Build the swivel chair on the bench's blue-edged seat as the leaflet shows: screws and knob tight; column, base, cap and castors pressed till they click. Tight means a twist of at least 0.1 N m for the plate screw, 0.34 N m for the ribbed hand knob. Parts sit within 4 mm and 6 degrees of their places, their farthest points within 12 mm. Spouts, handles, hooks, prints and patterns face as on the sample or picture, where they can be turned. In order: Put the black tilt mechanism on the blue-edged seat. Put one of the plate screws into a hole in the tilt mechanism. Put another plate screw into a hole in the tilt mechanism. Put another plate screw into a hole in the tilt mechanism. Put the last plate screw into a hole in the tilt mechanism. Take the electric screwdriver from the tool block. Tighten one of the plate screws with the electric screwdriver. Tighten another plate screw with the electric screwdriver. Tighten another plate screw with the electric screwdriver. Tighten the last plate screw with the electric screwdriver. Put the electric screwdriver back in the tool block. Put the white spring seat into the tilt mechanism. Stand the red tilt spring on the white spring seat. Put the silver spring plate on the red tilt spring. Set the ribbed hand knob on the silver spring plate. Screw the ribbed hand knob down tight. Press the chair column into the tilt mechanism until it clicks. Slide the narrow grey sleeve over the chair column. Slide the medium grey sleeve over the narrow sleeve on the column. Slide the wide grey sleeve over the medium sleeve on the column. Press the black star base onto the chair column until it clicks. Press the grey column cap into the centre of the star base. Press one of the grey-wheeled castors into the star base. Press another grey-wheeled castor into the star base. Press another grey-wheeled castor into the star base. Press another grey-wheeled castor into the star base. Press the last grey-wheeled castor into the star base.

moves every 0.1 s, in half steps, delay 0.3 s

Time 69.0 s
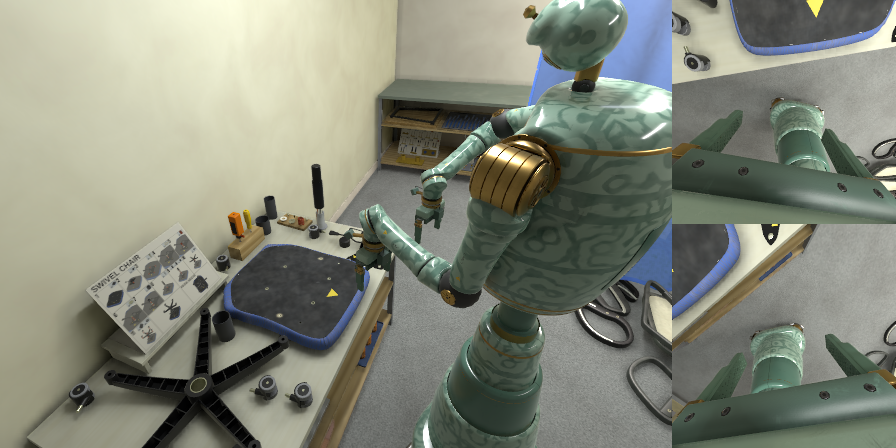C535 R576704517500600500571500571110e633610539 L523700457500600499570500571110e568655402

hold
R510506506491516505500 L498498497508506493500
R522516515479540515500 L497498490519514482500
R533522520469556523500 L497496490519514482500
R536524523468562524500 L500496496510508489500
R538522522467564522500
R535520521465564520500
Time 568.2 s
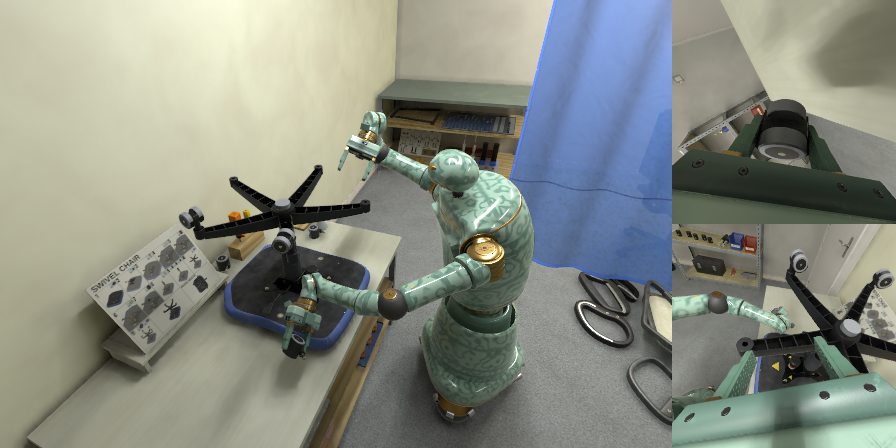C535 R509647533461556427409465522081e539667624 L461744426475548416570569518057e538704438

B472440544
B472441543
B472442542
B473443541
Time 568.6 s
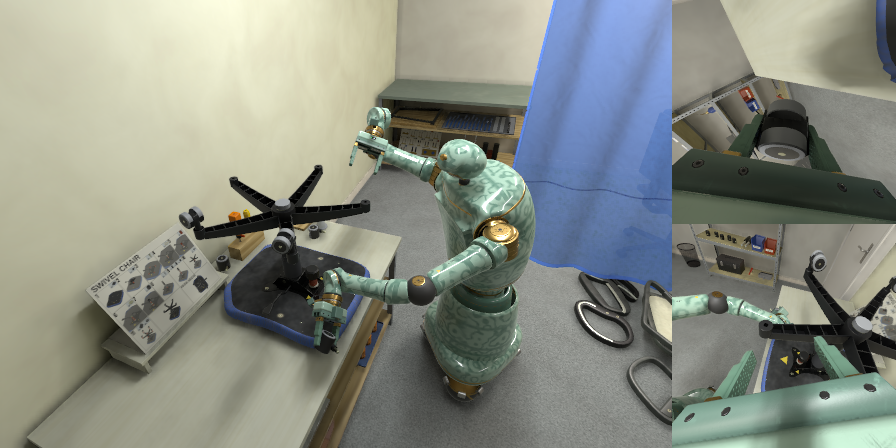C535 R520647542470556423407465510081e537667636 L486744430485548414567569527057e560704451

B474444541
B474445540
B475446539
B475448538
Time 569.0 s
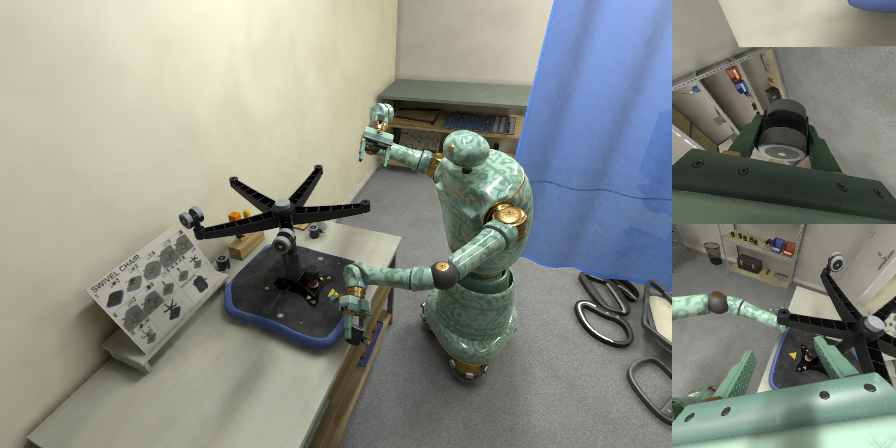C535 R529647553480556420406465498081e534667648 L509744436496548413563569536057e580704467

B476449537
B477452535
B478454533
B479456532
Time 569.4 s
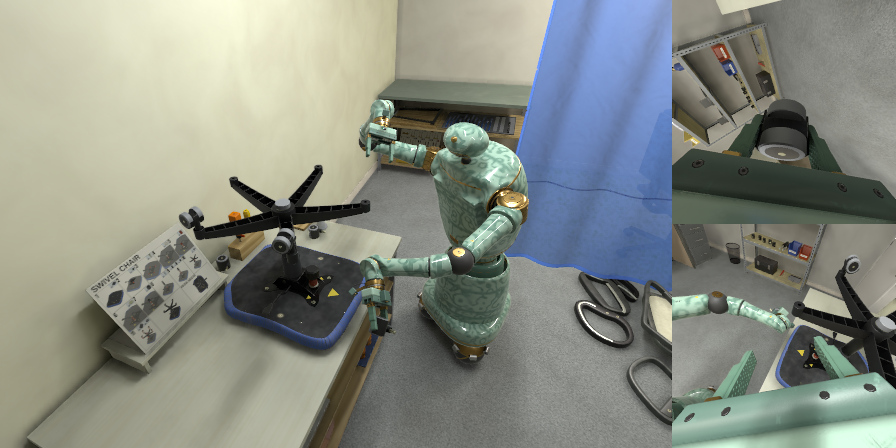C535 R535647563490556418407465487081e530667658 L530744445507548413559569543057e597704484

B480458530
B481460529
B482463527
B483466525
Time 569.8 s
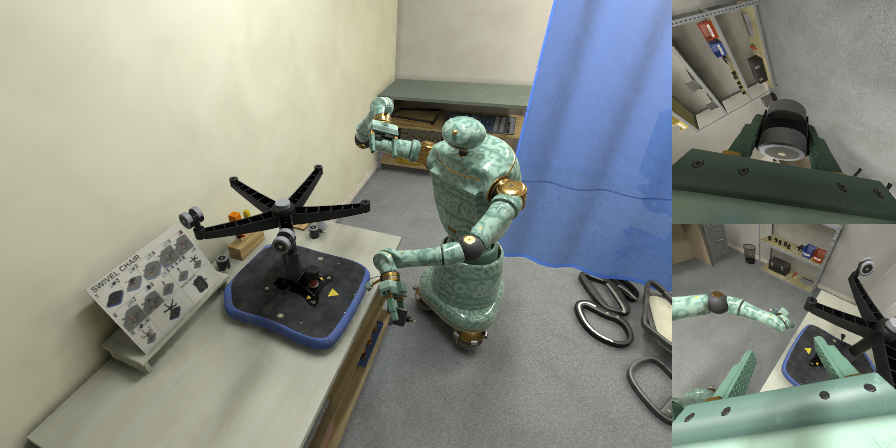C535 R540647572498556417409465478081e525667667 L547744455516548414554569548057e609704501

B484469523
B486471521
B487474519
B488477517
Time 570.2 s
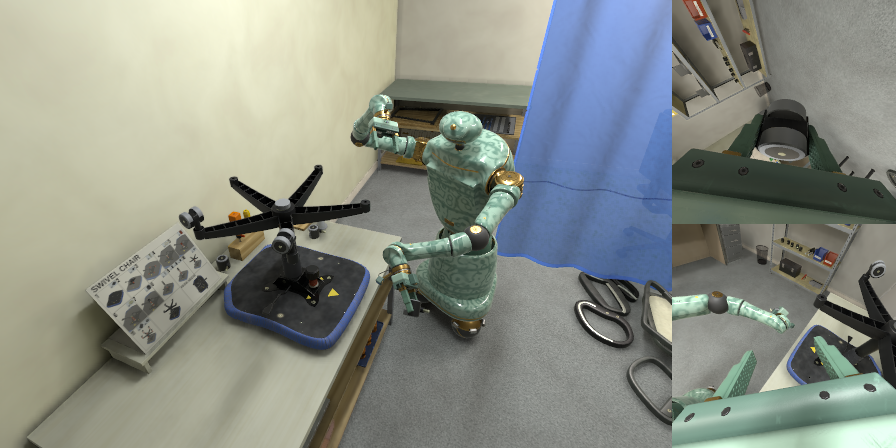C535 R543647581505556417411465470081e521667673 L560744464523548415550569553057e618704515

B490480515
B492483513
B493486510
B494489508
